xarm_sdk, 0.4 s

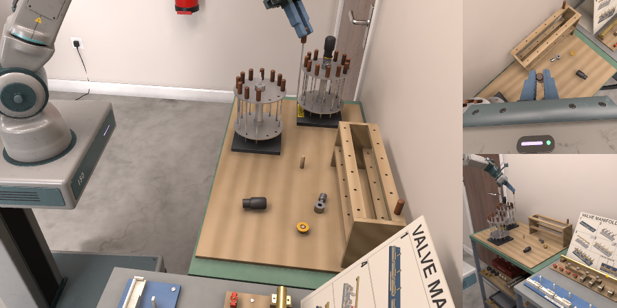R 675 119 378, 46 -45 -77, -70 -71 0, 11. Camera 554 -733 691, -4 79 -61, 100 5 0
arm.set_servo_cartesian([674.6, 119.0, 378.0, -180.0, -40.1, -44.8])
arm.set_gripper_position(83)

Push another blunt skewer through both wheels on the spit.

arm.set_servo_cartesian([637.1, 179.1, 362.1, -180.1, -39.9, -44.7])
arm.set_gripper_position(0)
